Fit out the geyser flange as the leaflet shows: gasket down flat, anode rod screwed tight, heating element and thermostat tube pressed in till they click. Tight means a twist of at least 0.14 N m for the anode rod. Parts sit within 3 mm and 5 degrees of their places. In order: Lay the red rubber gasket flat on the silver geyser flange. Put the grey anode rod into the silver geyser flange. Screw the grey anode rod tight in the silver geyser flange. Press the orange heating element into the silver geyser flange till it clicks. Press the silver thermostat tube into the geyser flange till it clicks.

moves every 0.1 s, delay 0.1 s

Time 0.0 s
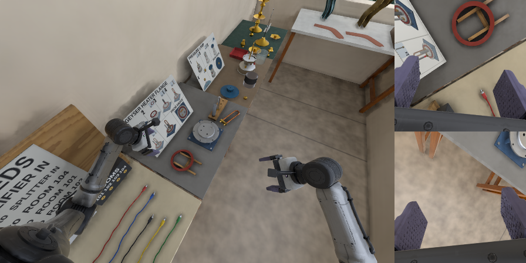C557 R561645295455586525483464592094e597630206 L448654333538590524532511406094e392651262 E530558

hold
L505498499500501500500
L512496496500504500500
L525492492500508500500
L538488489500511500500
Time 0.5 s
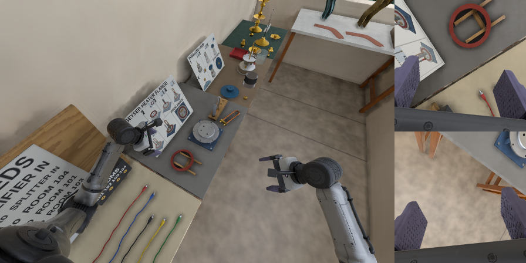C557 R561645295455586525483464592094e597630206 L453652331539590521526511404094e394652264 E530558

L547485485500514500500
L552485481500516500500
L552488477500517500500
L551490474500518500500
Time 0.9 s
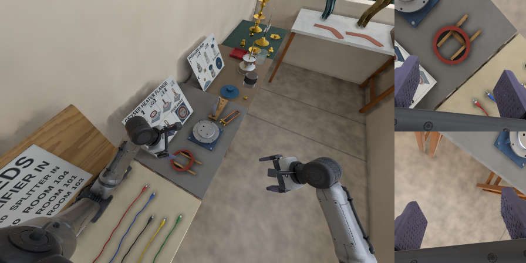C557 R561645295455586525483464592094e597630206 L475646323542590512504512401094e406653273 E530558

L550491470499518500500e526498518
L548492467499517500500e519494521
L544494465500516499500e522497515
L540494464500516499500e526500510
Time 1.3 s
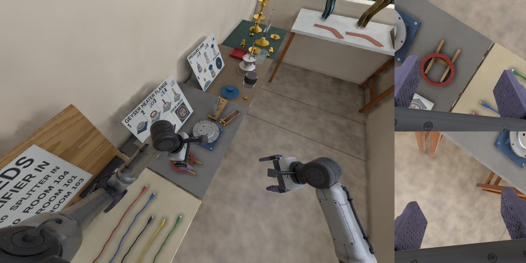C557 R561645295455586526483464592094e597630206 L495643309544590501479512403094e417651280 E530558

L533495469499513499500e519496512
L522497480499509499500e510494511
L511499490500505500500
hold
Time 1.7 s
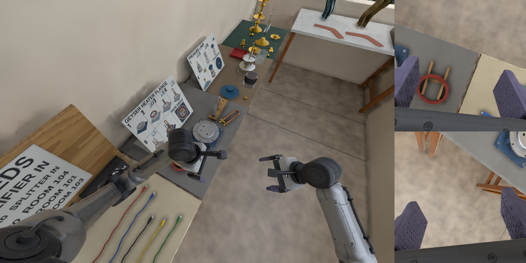C557 R561645295455586526483464592094e597630206 L505641299544590495465512407094e423650284 E530558

hold
hold
hold
hold
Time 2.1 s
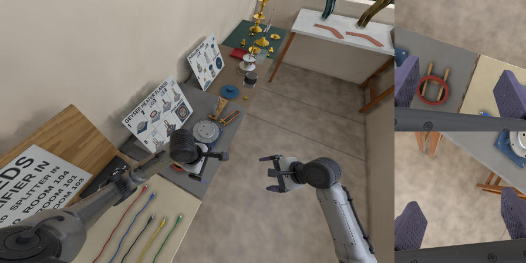C557 R561645295455586525483464592094e597630206 L506641299544590494464512407094e423650284 E530558

hold
B503500505
B507500513
B511500523
B516500532
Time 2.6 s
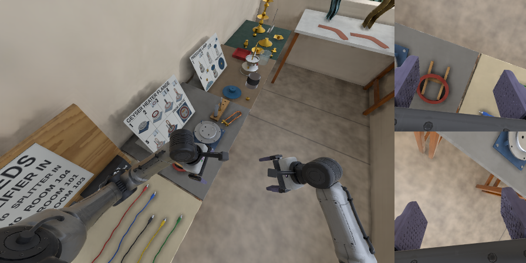C558 R563645299454586524481464591094e601630212 L508641302544590495467512406094e426650285 E530558

B521499540
B525498548
B529498555
B533496561
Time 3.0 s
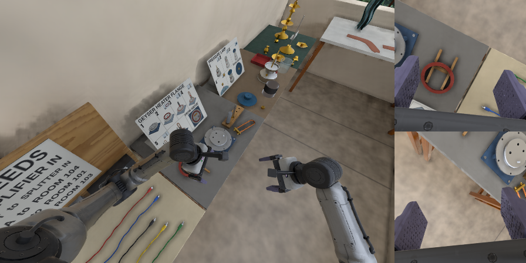C558 R563644300454586523478464591094e603629214 L507640301544590497469511405094e425649283 E530558

B536494567
B539492572
B542488576
L500500500 B543485579
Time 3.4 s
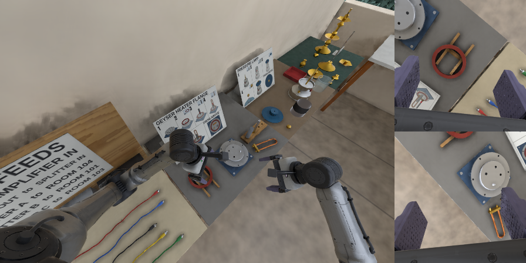C557 R562641307453586522476464590094e604626222 L506637307544590498471512405094e425646287 E530558

B544483581
B543480582
B541476582
B539474581
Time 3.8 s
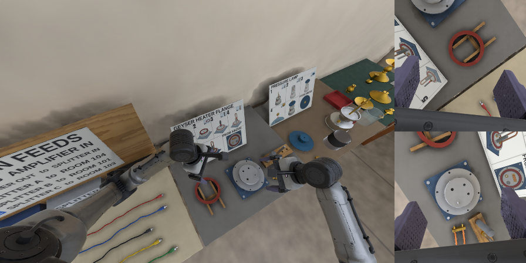C558 R564642303453586522477464590094e605627217 L508638304544590497471512405094e427647283 E530558

B537474579
B534473577
B529472573
B525473567
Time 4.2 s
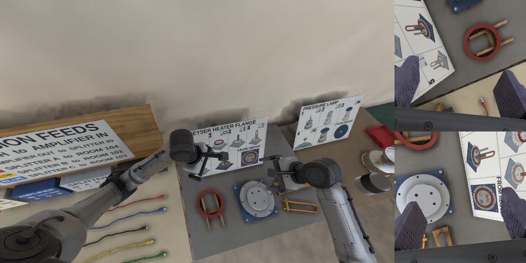C557 R567643302453586522477464590094e608628216 L511639302544590497471512405094e430648282 E530558

B522475562
B518477556
B514479548
B511482540
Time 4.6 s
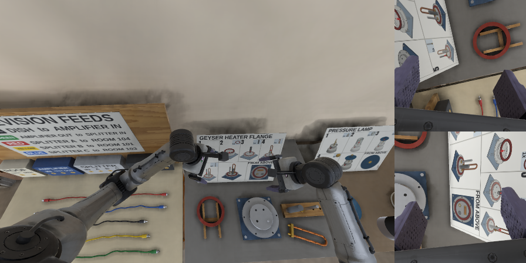C557 R564641301454586523478464591094e604626214 L508637302544590497469512405094e427646283 E530558

B509486532
B505493524
B501498515
hold
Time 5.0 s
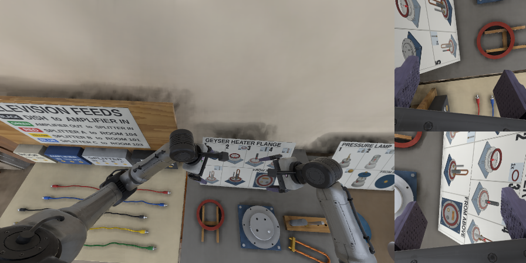C557 R563646301454586524481464591094e600631213 L507642304544590495467512406094e425651287 E530558

hold
hold
hold
hold
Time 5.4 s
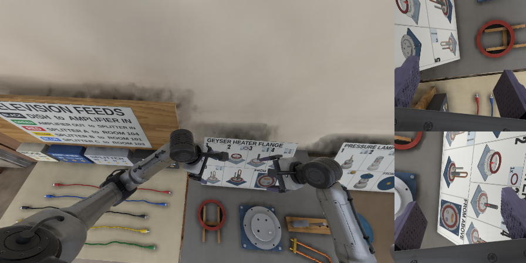C557 R570644295455586525482464591094e606629207 L514640299544590495465512407094e432649284 E530558

E498500
E485502
E460506
E428511
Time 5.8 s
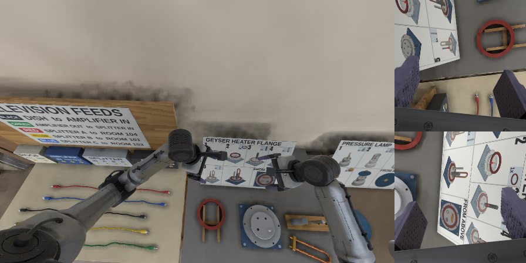C557 R569644296454586524481464591094e607629209 L514640299544590495467512406094e431649283 E526558

E396516
E371520
E354522
E348523
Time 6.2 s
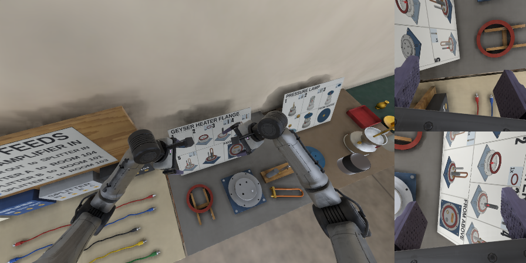C562 R536646315448586505447464577094e604631249 L484642296542590513506512401094e414651249 E498562

E353522
E368520
E393516
E425511
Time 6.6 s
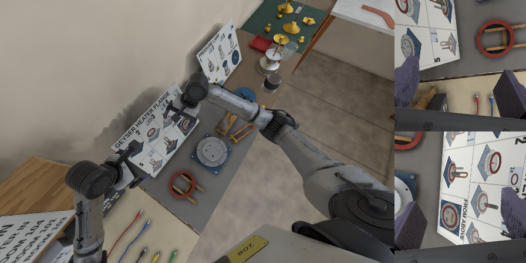C567 R479644317456586473412464530094e573629305 L448640271527590535563512424094e420649192 E464567

hold
hold
hold
hold
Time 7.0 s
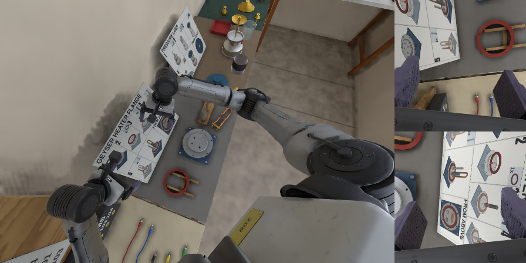C569 R458645318463586464407464509094e553630328 L439641266518590541580512440094e430650182 E456569

hold
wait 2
R501502497502496502500
R501504494504491504500
R503507489508483506500
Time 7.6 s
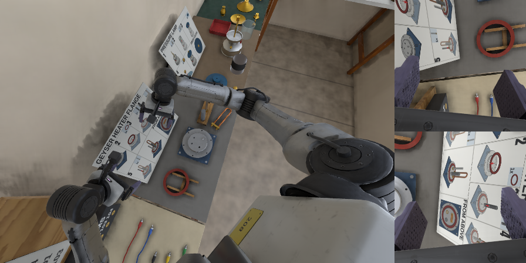C569 R458646317463586464408462504094e553631328 L439641265517590541580512441094e431650182 E456569

R503508486511476509500
R504509484512472511500
R504510483513470511500
R504510482514469511500
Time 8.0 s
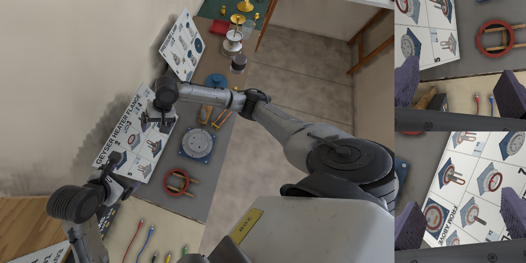C569 R459649311464587465420452464094e555631328 L439641265517590541580511441094e431650182 E456569

R504510483513470512500
R504510483513469511500
R504510483513469511500
R504510483513469511500
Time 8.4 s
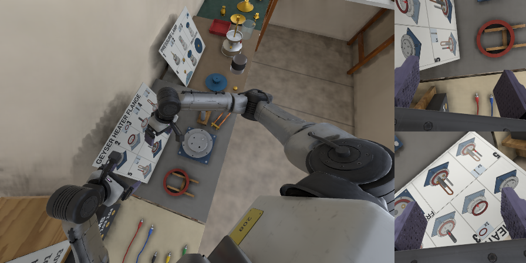C569 R461654303466588466454453424094e556631328 L439641265517590541580511441094e431650182 E456569

R504510483513469511500
R504510483513469511500
R504511484513469510500
R504511484513468510500
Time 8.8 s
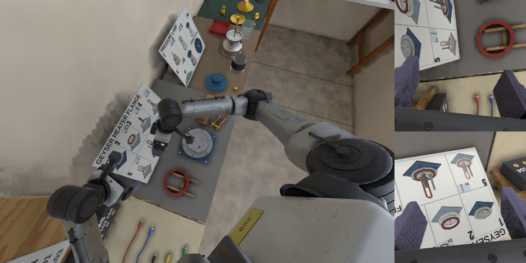C569 R463658296467589468502467406094e557630329 L439641265517590541580511441094e431650182 E456569

R504511483512468510500
R504511484512469510500
R504511484512469510500
R504511484512468510500
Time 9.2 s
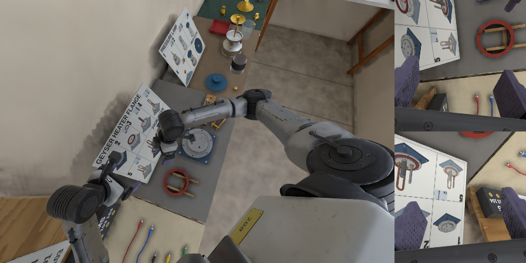C569 R464663289468590470550489414094e556630329 L439641265517590541580511441094e431650182 E456569

R504511483512468510500
R504511483512468509500
R504512483512468509460
R503511484512468510460
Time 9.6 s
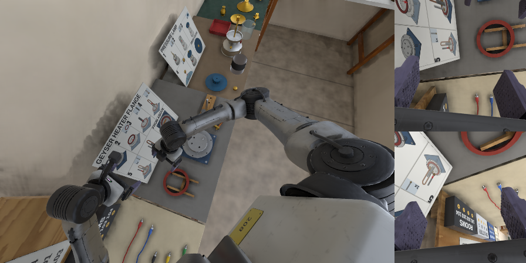C569 R466668281470591471584511447094e554629330 L439641265517590541580511441094e431650182 E456569

R504511484511468509460
R504511484511468509500
R504511484512468509460
R504511483512467509460
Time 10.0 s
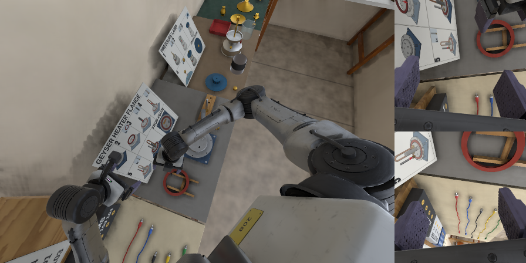C569 R467673274470591473595530496079e550628330 L439641265517590541580512441094e431650182 E456569

R504512484511467508460
R503512484511468508500
R504512484511468508500
R504512484511467508500
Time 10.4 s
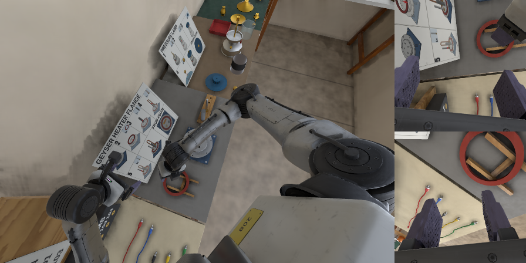C569 R469679267472593475581537546043e544626330 L439641265517590541580512441094e431650182 E456569

R504512485511467508500
R503512485510467508500
R504512484510467507500
R504512484510467508500
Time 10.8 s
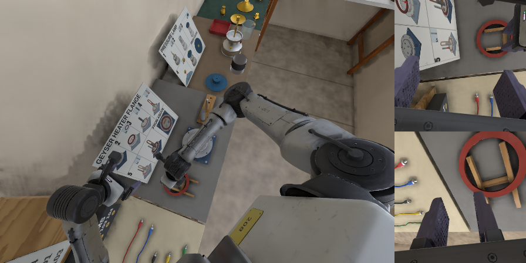C569 R471684260473593476543534584034e537624329 L439641265517590541580512441094e431650182 E456569

R504512484510467508500
R504512484510467507500
R503512485510468507500
R503513486509470506500
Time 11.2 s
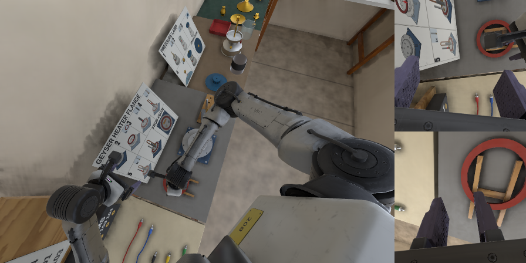C569 R472689253474594477493522597034e528621327 L439641265517590541580512441094e431650182 E456569

R504514488508474505500
R503513492505482504500
R502510496503491502500
R501506499501496501500
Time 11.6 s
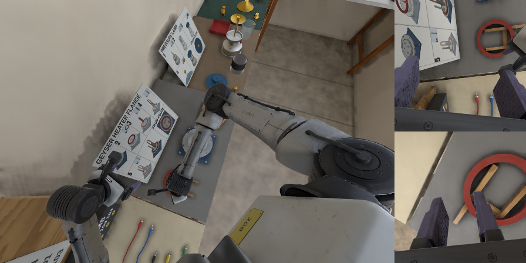C569 R474695249475594478460510591034e522620325 L439641265517590541580512441094e431650182 E456569

R501502500500499500500
hold
hold
R501506500
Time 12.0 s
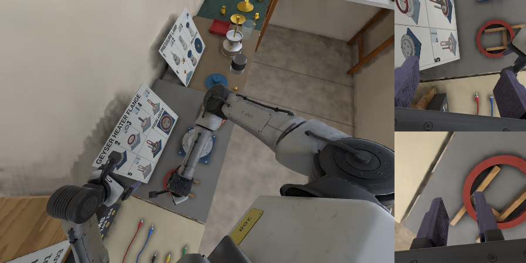C569 R474696249475594478458510590034e522620325 L439641265517590541580512441094e431650182 E456569

R503514500
R506525501
R507532501
R505532501
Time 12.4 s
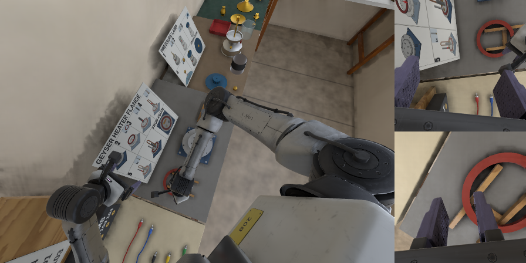C569 R475704249475594478459510590034e524625322 L439641265517590541580512441094e431650182 E456569

R503527501
R501517501
R501509500
hold
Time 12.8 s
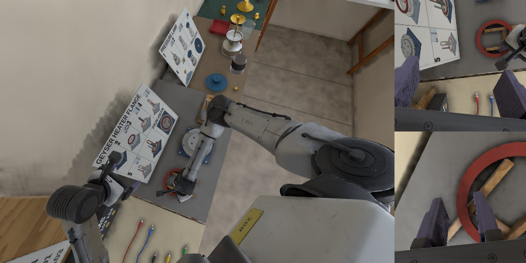C569 R477714249475594478458510590034e525629320 L439641265517590541580511441094e431650182 E456569

R500501500
hold
hold
R500501500500500500466
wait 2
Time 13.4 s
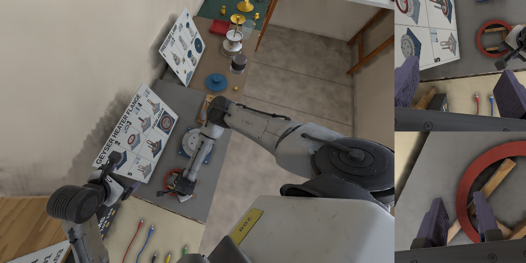C569 R477715249475594478458510590034e525629319 L439641265517590541580512441094e431650182 E456569

hold
hold
hold
hold
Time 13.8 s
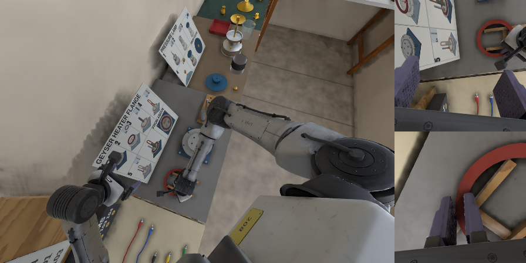C569 R477715249475594478458510590013e525629319 L439641265517590541580512441094e431650182 E456569

hold
R500496500
R500490502500501500500
R502481510501505499500
R505474519501510499500
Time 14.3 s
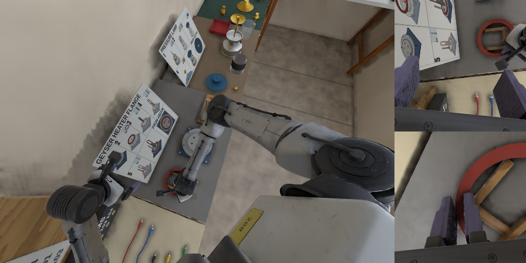C569 R477710251475595479461510592013e526627322 L439641265517590541580511441094e431650182 E456569

R509469532501517500500
R512468543501523500500
R513471551501527501500
R514477555501528502500
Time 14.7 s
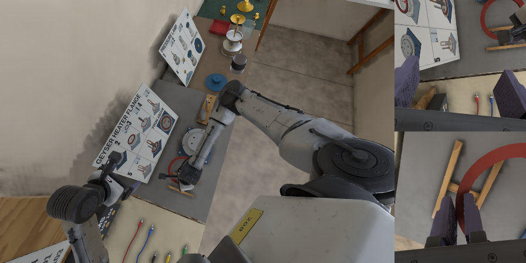C569 R482697268470595490492508599012e541620333 L439641265517590541580512441094e431650182 E456569

R516484557500528503500e554488518
R516490558499527503500e553489514
R515498555499525504500
R513505549500522504500
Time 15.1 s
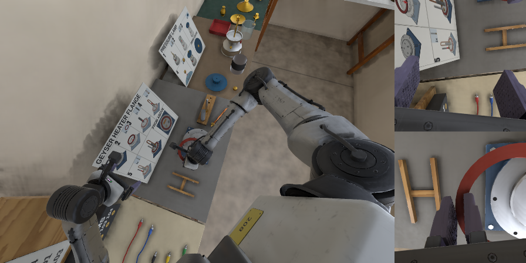C569 R489692293464593502531510595013e562616339 L439641265517590541580511441094e431650182 E456569

R510507534500516503500
R506506520500509502500
R502504509500504501500
hold
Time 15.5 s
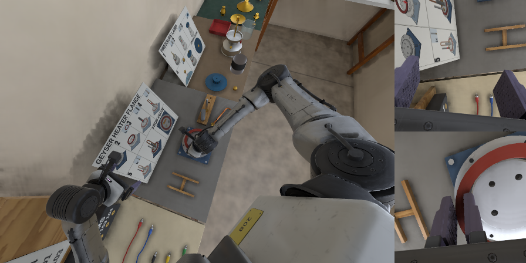C569 R492692301461592508546512588013e570612337 L439638264517590541580512441094e430647181 E456569

hold
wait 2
R500502500
R500505501500500501500
R500508501
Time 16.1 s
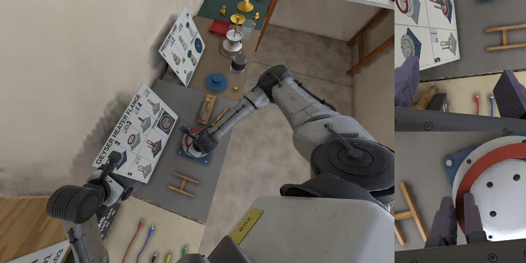C569 R492693301461592508546512588012e570612337 L439638264517590541580512441094e430647181 E456569

R500510501500500501500
R500511500
R500510499
R499508499
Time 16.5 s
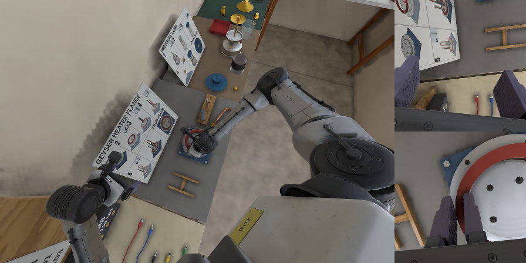C569 R492697301460591508546513588012e570615336 L439638264517590541580511441094e430647181 E456569

R499505499
R499503499
R500502499500500500514
R500501499500500500512
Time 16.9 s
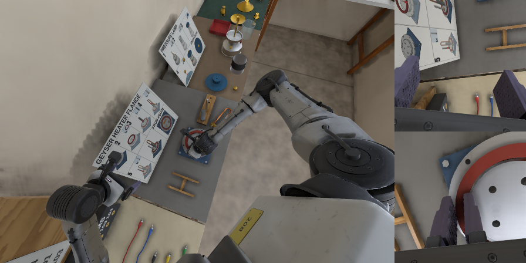C569 R491699301460591508546513588012e569616335 L439638264517590541580512441094e430647181 E456569

hold
hold
hold
hold
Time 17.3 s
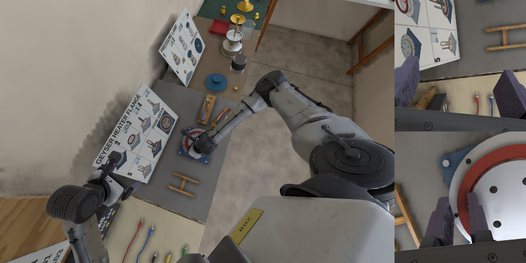C569 R491699301460591508546513588024e569616335 L439638264517590541580512441094e430647181 E456569

hold
hold
R502495501500501500500
R505489505499502499500
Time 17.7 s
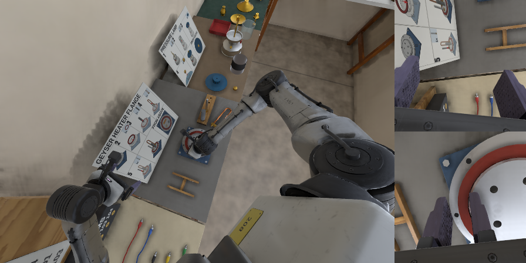C569 R492698301460591508546513588024e570615335 L439638264517590541580512441094e430647181 E456569

R509482515496507497500
R512477525494513495500
R514475537492518492500
R515476545491522490519
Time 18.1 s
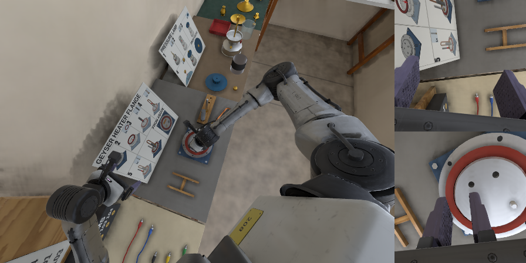C569 R497689311468595506562515577024e576606339 L439638264517590541580511441094e430647181 E456569

R515478551491525490500
R516480551492525489500
R517481551493525489500
R515482551494525489500
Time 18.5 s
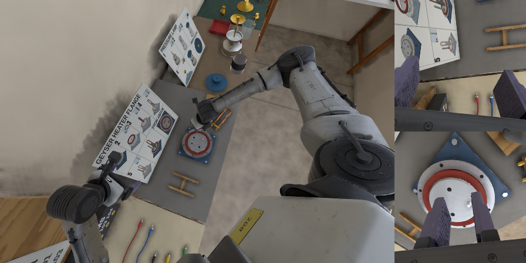C569 R504680333485599503588511547038e581595343 L439638264517590541580512441094e430647181 E456569

R514488547496523490500
R512493539497519491500
R509500526498513493500
R504503514500507496500
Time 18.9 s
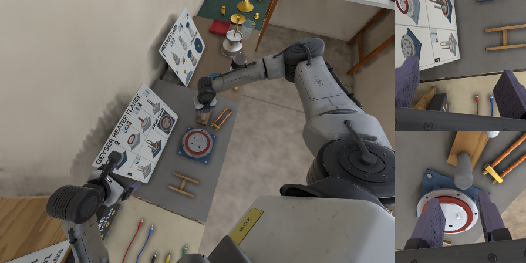C569 R509677350499600500598501519043e582592344 L439638264517590541580512441094e430647181 E456569

R501503505
R500501501500501500500
hold
hold
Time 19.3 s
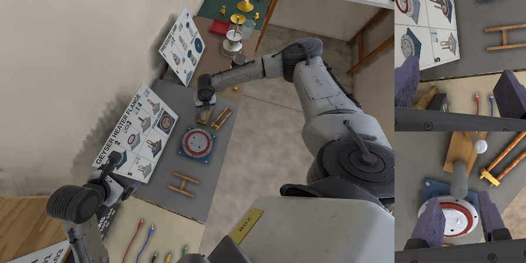C569 R510678351500600500599500516043e581593344 L439638264517590541580512441094e430647181 E456569

R500506501
R500513501
R499523501
R499529501e488511498
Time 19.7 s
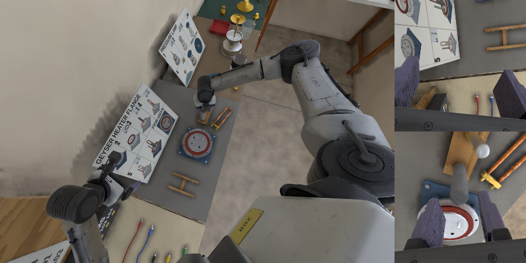C569 R509683352500600500599500516043e579595343 L439638264517590541580512441094e430647181 E456569

R499528500
R500523501
R500516500
R500508500
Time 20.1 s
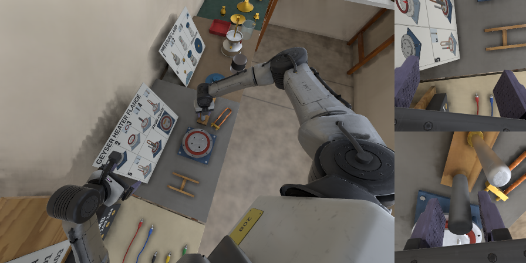C569 R509697353500600500599500517043e575603344 L439642265517590541580511441094e431650182 E456569

hold
hold
hold
R500501501500500500460
R500501500500500500460
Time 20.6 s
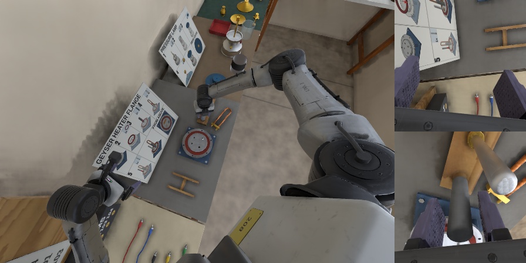C569 R509697354500600500599500517043e575603344 L439642265517590541580512441094e431650182 E456569

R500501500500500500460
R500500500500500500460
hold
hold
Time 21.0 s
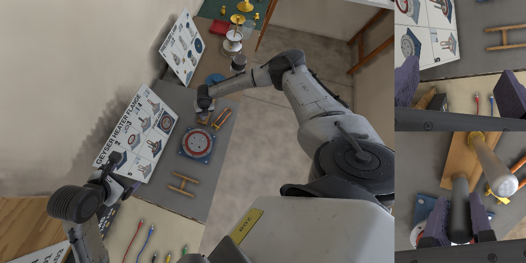C569 R509698353500600500599500517024e575604344 L439642265517590541580512441094e431650182 E456569

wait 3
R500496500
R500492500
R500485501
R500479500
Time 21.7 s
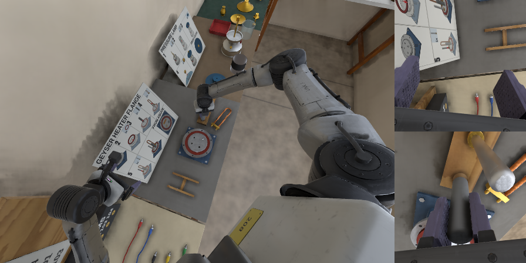C569 R509695353500600500599500517025e576602345 L439642265517590541580511441094e431650182 E456569

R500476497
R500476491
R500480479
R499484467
